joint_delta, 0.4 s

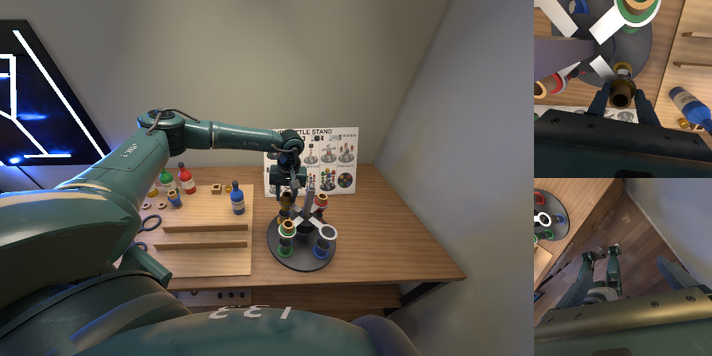R joints -6 125 38 117 -45 96 -136, 310 -278 459, 0 0 -100, 0 -100 0, 110. L joints 88 40 -101 89 -91 78 73, 504 199 151, 0 -1 -100, -39 92 -1, 42. Torso joints 439. Base. Head 30 40. Camera 103 42 597, 66 38 -64, 50 -87 0

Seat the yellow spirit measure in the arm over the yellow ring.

R501500500500500501500500 L512502506505508513501509 B500500500 E500500
